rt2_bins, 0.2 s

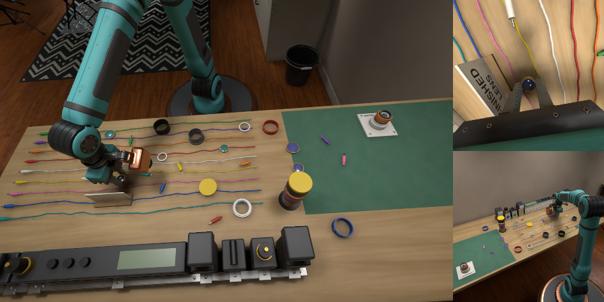R 670 -231 795, 0 0 -100, -100 6 0, 29. Base. Camera 961 160 1432, -52 -5 -85, -2 100 -5

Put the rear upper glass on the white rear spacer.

0 119 162 132 130 127 133 197 128 128 128
